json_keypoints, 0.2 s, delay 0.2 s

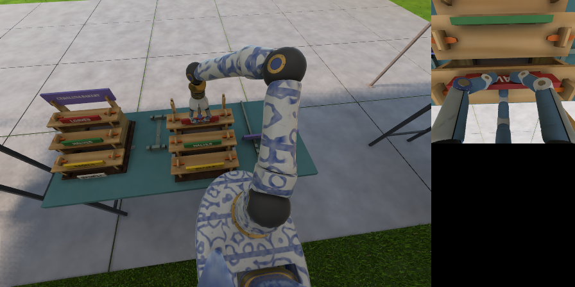R 478 157 230, -1 2 -100, 52 86 2, 20, tips 0 -20 147, 19 11 147, -11 7 149. Base. Head -7 60. Camera -61 143 847, 53 -6 -85, -12 -99 0
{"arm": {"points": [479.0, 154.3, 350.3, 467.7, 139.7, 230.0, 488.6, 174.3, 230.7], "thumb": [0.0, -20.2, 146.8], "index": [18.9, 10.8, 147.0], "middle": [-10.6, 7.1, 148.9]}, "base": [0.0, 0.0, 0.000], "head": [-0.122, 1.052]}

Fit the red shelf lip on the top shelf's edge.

{"arm": {"points": [477.3, 154.4, 340.8, 469.3, 145.9, 220.7, 483.0, 168.3, 221.0], "thumb": [0.0, -22.2, 146.8], "index": [16.8, 9.7, 145.9], "middle": [1.0, -1.0, 142.8]}, "base": [0.0, 0.1, 0.000]}
